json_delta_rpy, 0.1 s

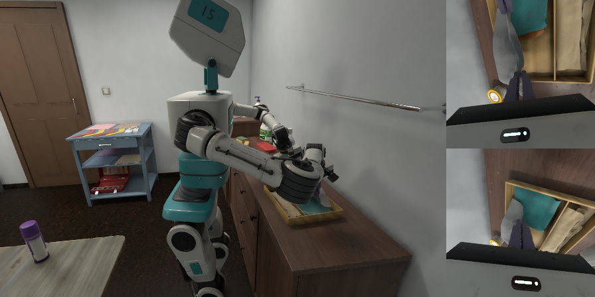R 507 14 89, 24 42 -87, -88 -28 -38, 3. L 460 160 73, 38 6 -92, -88 -29 -38, 9. Base. Camera 209 -813 588, -11 93 -35, 99 11 -2

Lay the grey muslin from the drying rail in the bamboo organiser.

{"right": {"position": {"x": -4.9, "y": -2.0, "z": -4.9}, "rotation": {"roll": -0.1, "pitch": 0.6, "yaw": 0.0}, "grip": 0.00}, "left": {"position": {"x": -5.2, "y": -0.8, "z": -6.1}, "grip": 0.00}}
